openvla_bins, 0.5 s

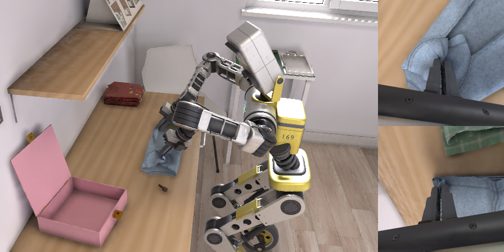R -140 5 1833, -65 61 45, 75 59 29, 4. L -110 116 1641, -65 62 45, 71 27 65, 4. Base. Camera 1002, 6 -85 -53

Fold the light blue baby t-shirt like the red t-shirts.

129 126 127 128 127 127 46 128 126 127 128 126 128 35 128 128 128
